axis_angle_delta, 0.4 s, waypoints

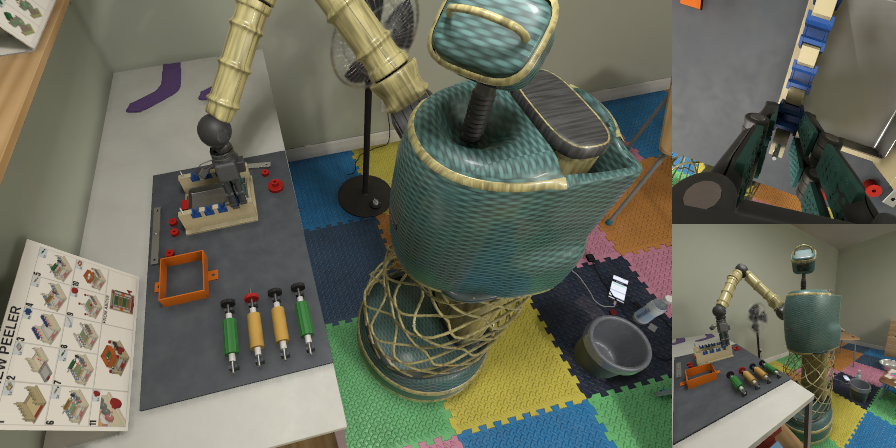R 608 -248 120, -1 14 -99, 3 -99 -14, 23. Base. Camera 434 568 1012, -9 -58 -81, -98 20 -4

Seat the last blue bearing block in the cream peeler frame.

position: -0.1 0.0 -1.0; rotation: -0.79 -0.62 0.01 0.5; gripper: 1.2
base: 0.0 0.0 0.0
